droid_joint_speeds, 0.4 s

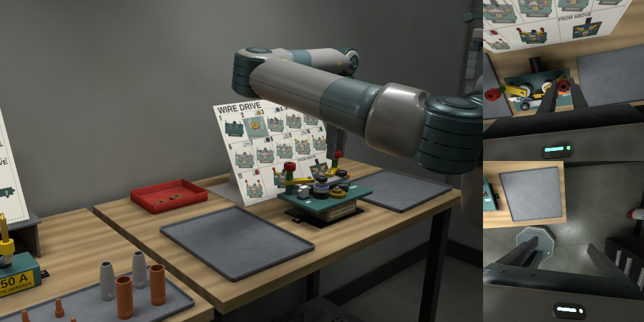R joints 124 63 -88 119 -60 110 -119, 434 -350 320, 0 0 -100, 0 -100 0, 128. L joints 100 23 -91 100 -81 91 -90, 583 54 140, 0 0 -100, 21 -98 0, 30. Torso joints 629. Base. Camera -433 881 499, 85 -44 -29, -46 -89 1

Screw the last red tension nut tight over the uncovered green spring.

[0.00, 0.00, 0.00, 0.00, 0.00, 0.00, 0.00, 0.00, -0.07, 0.00, 0.10, 0.00, -0.05, 0.08, -2.00, 0.99, 0.000, 0.000, 0.000, 0.000]
